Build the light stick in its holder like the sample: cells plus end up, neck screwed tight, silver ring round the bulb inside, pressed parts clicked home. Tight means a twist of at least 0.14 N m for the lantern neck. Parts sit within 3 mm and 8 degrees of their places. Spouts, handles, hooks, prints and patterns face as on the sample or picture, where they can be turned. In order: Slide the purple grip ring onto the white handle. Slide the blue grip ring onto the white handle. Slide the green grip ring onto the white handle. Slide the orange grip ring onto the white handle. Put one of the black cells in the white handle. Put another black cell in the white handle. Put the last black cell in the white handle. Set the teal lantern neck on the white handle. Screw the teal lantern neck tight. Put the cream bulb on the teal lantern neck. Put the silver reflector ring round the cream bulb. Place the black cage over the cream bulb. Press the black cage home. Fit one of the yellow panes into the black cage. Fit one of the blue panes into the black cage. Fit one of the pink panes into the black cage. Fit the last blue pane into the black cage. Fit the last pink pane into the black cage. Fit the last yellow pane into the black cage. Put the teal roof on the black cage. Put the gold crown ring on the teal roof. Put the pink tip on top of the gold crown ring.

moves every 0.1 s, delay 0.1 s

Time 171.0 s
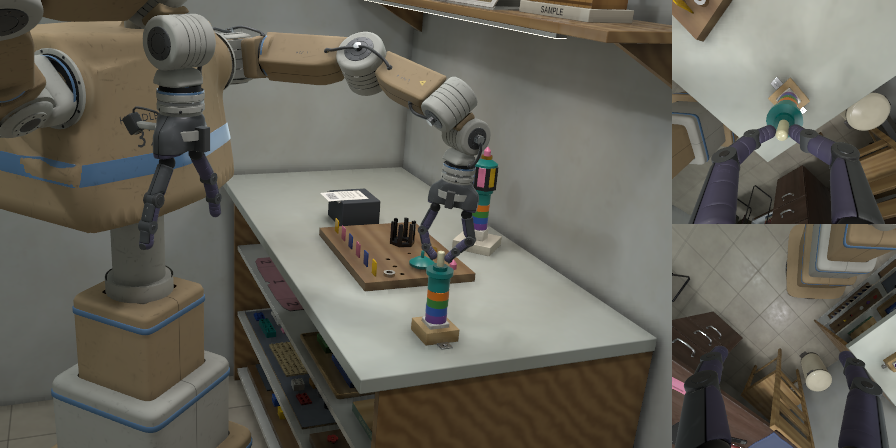C520 R453592487500600500544500590126t500426646i500574647e408518459 L557638582492600500593508464013t500513644i500483646e515554610

L497477502
L497473502
L497477502t500503502i500499500
L497483502t500504502
L497491502t500505502
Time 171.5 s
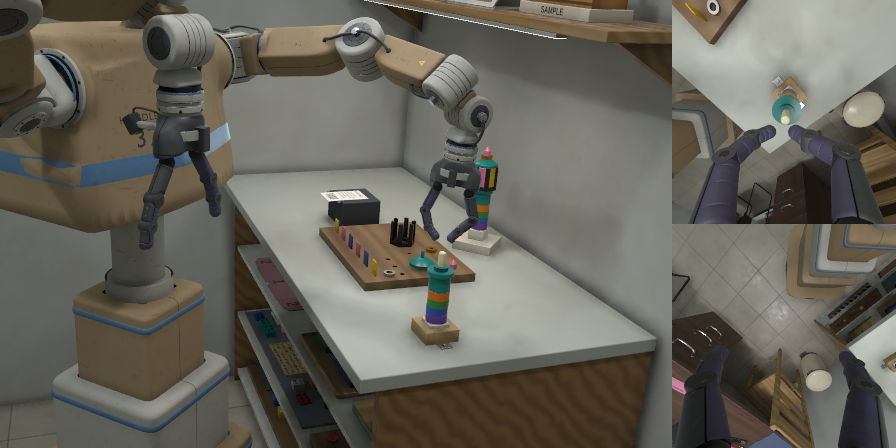C520 R453592487500600500544500590126t500426646i500574647e408518459 L557627582492600500593508464014t500514643i500483646e514547610

L497497502i500499500
Lt500502501
hold
Lt500501501
Lt500508503i500492503
Lt500526505i500474505
Lt500543503i500456503
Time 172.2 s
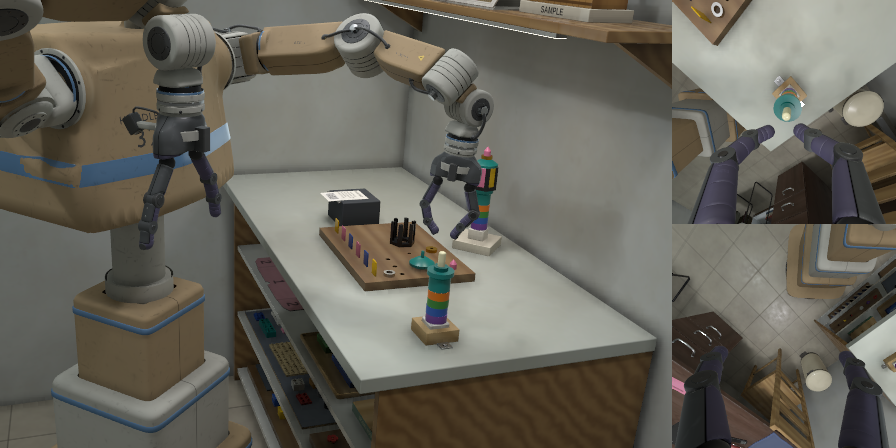C520 R453592487500600500544500590126t500426646i500574647e408518459 L557625582492600500593508464024t500521647i500480647e514545610

Lt500542498i500454497
Lt500530495i500468495
Lt500515496
hold
Lt500502499
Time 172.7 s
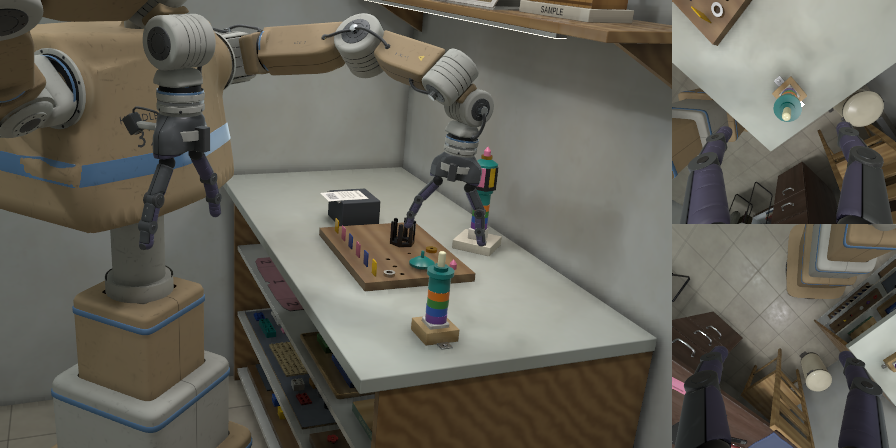C520 R453592487500600500544500590126t500426646i500574647e408518459 L557625582492600500593508464126t500572647i500428648e514545610

L497500503t500495500i500505500
L495504509500503500500t500488500i500511500
L493509516500506500500t500488499i500511499
L490515527499510499500t500491499i500509499
L486521537499515498500t500494499i500510499
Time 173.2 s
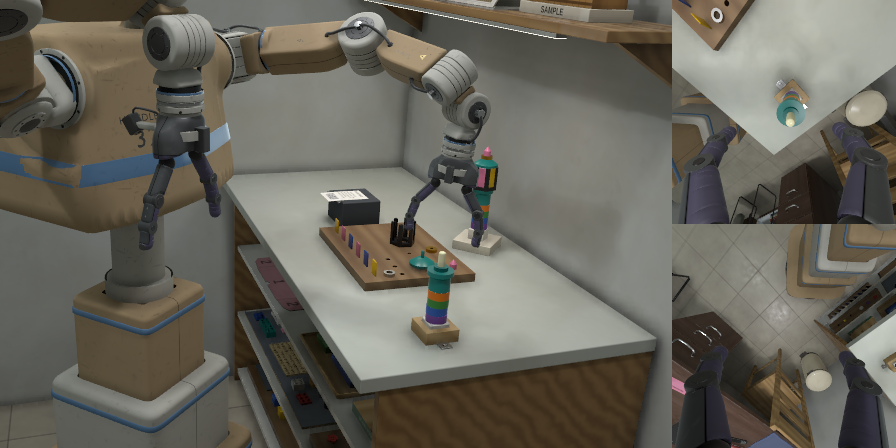C520 R453592487500600500544500590126t500426646i500574647e408518459 L556627586492600501591508460110t500563647i500437647e516545615

L484525543499518498500t500495500i500511500
L483527544499518499500t500495500i500512500e504503548
L482527544499518499500t500494500i500512497e501507545
L483526543499518499500t500492500i500512493e499515544
L484527543499518499500t500492500i500513487e497519543
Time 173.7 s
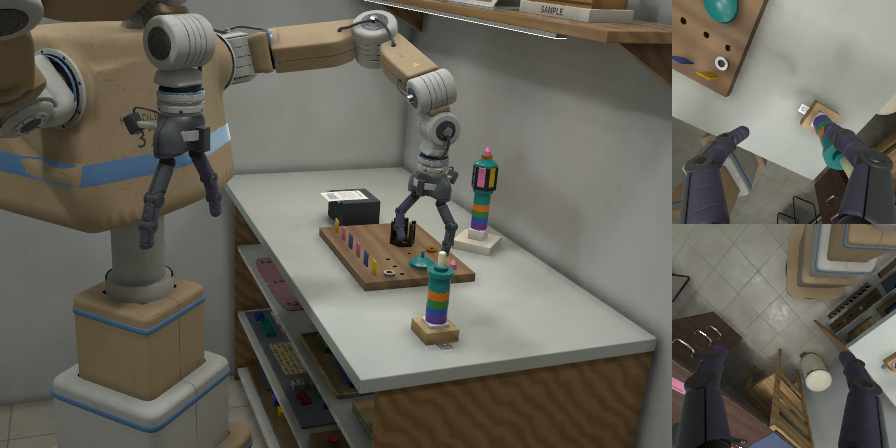C520 R453592487500600500544500590126t500426646i500574647e408518459 L549642608495600501574504433084t500554646i500453646e521546645

L484528544499518498500t500492499i500512487
L484527544500518498500t500492495i500511491e491517538
L484526543500518498500t500492492i500509496e489518536
L485524539499516499500t500491489i500503498e488517532
L488519531499513499500t500489489i500503500e488515525
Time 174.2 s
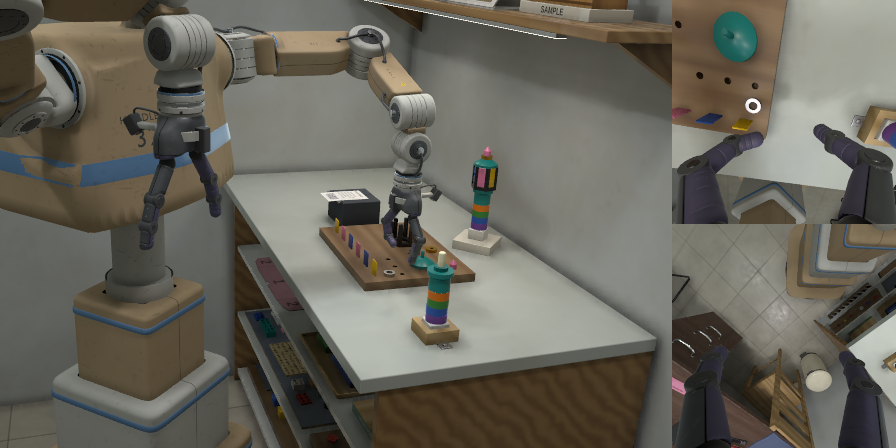C520 R453592487500600500544500590126t500426646i500574647e408518459 L541657632499600501548501412052t500541641i500472631e517556668

L491514523500510499500t500490492e491512517
L494508515500507499500t500492496
L496503507t500497501i500504498
Lt500494500i500518491
Lt500498499i500499500
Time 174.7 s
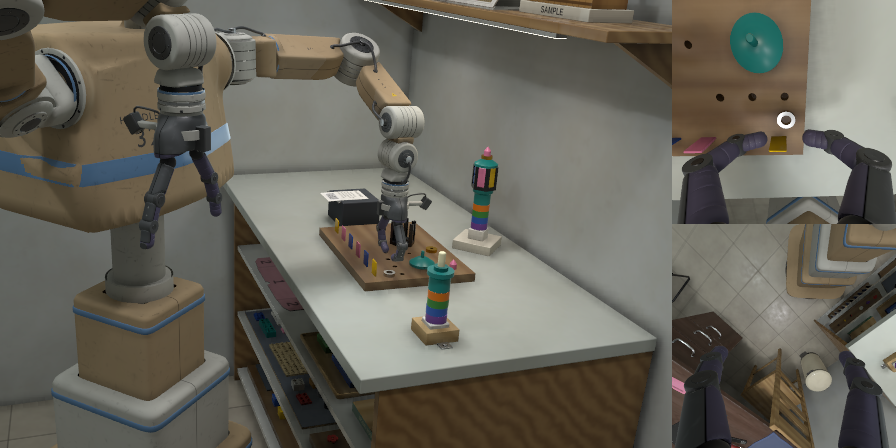C520 R453592487500600500544500590126t500426646i500574647e408518459 L537665643500600500532500405035t500527631i500475631e512561678

Li500495502
hold
Lt500501500
L500498499
L501498498
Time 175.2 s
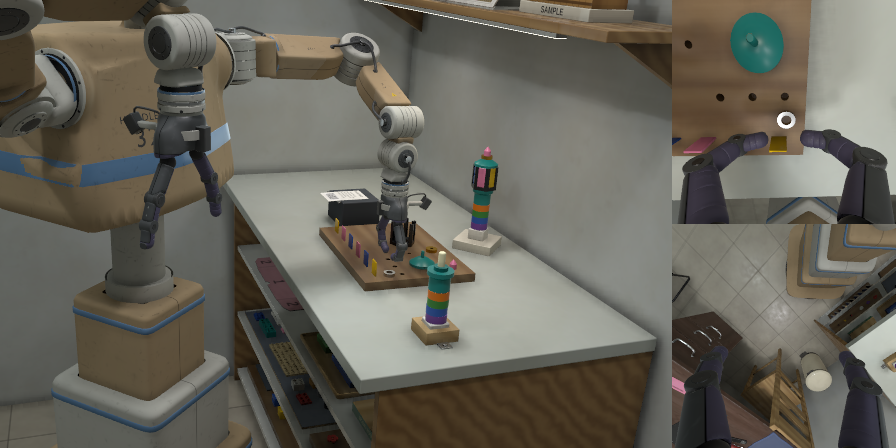C520 R453592487500600500544500590126t500426646i500574647e408518459 L537665643500600500533500405033t500525630i500476630e512561678

L500498498
hold
hold
hold
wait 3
L499506499
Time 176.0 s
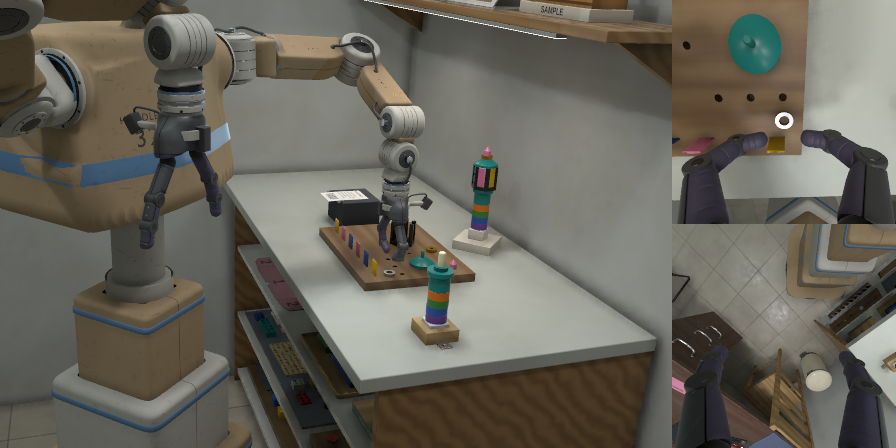C520 R453592487500600500544500590126t500426646i500574647e408518459 L538664643500600500533500405034t500526630i500475630e513561677

L499514499
L499518499
L500519499e501516495
L499517500
L499511500
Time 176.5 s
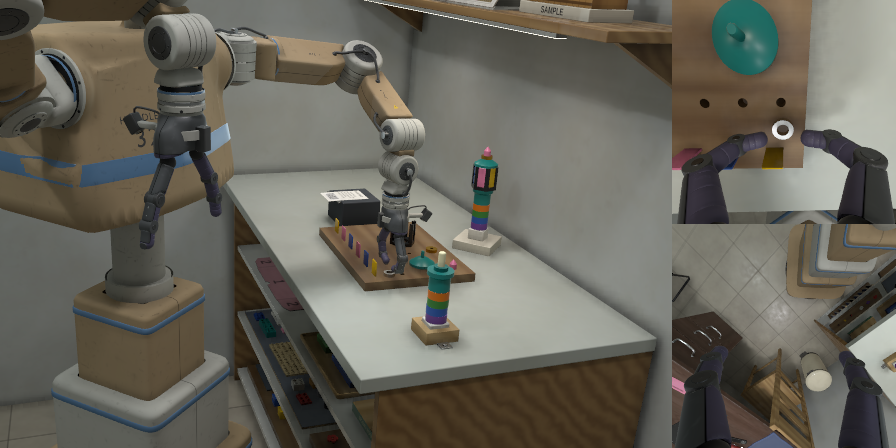C520 R453592487500600500544500590126t500426646i500574647e408518459 L538672642500600500533500405034t500526630i500475630e514566675

L499505500
hold
hold
Lt500494500i500505500
hold
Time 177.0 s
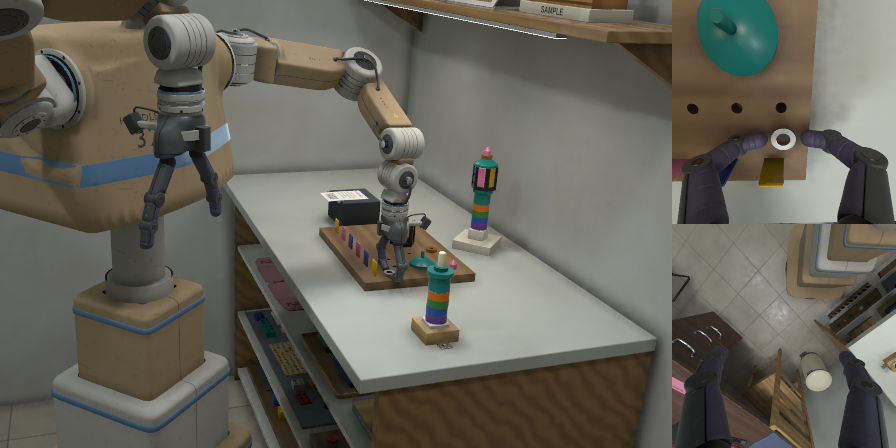C520 R453592487500600500544500590126t500426646i500574647e408518459 L538676642500600500533500405033t500525630i500475630e514568674

hold
Lt500497500i500505500
Lt500501500i500502500
Lt500501499i500503499
Lt500499498i500505497
